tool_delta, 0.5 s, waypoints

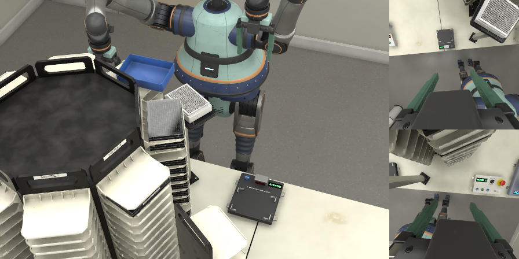R -330 1144 1288, 0 100 0, -94 0 34, 80. L 141 994 1225, 0 100 0, -94 0 34, 80. Camera 1555, -3 73 68, 100 4 0

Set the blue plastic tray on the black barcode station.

R500500476 L500500476
